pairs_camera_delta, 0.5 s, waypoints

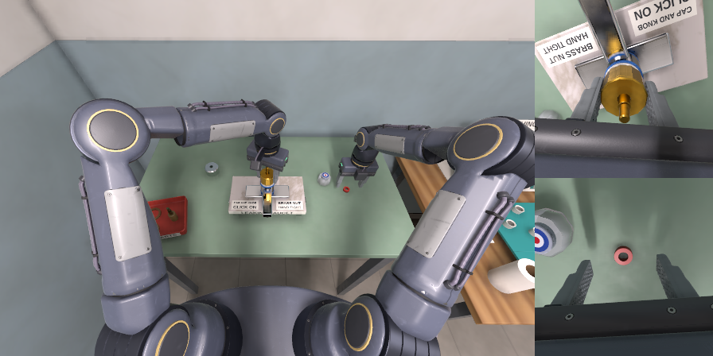R 301 21 807, 0 61 79, 100 0 0, 73. L 0 -6 700, 0 61 79, -91 -33 25, 45. Base. Head 0 52. Camera 691, 0 -61 -79

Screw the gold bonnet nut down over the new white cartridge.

R: position x=+0 y=+0 z=+0 | L: position x=+0 y=+2 z=+2 rotation rx=-0.1 ry=+10.0 rz=+12.8 grip=+12 | base forward=+0 left=+0 turn_left=+0.0 | head pan=-0.1 tilt=-0.1
